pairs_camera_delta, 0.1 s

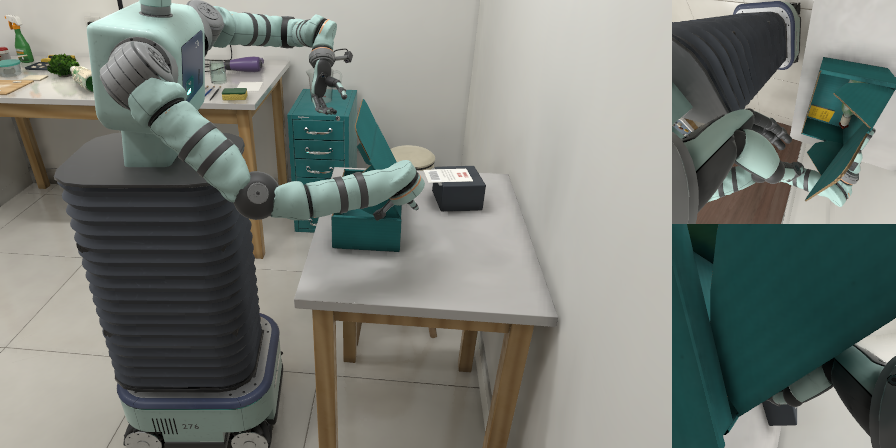R 178 -58 1257, 47 50 73, -25 -71 65, 32, tips 12 17 105, 18 62 105, 3 61 105. L 4 -291 1286, 54 65 -53, 63 -73 -26, 30, tips 13 -18 104, 18 -60 105, 4 -61 105. Base. Camera 1420, -1 -86 -51

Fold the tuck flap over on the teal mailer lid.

R: position x=+0 y=+0 z=+0 rotation rx=+0.0 ry=+0.0 rz=-0.1 grip=+1 thumb thumb_x=+0 thumb_y=+0 thumb_z=+0 index index_x=+0 index_y=+0 index_z=+0 middle middle_x=+0 middle_y=+0 middle_z=+0 | L: position x=+11 y=+1 z=-13 rotation rx=+3.0 ry=+8.4 rz=-1.5 grip=-1 thumb thumb_x=+0 thumb_y=+0 thumb_z=+0 index index_x=+0 index_y=+0 index_z=+0 middle middle_x=-1 middle_y=-1 middle_z=+0
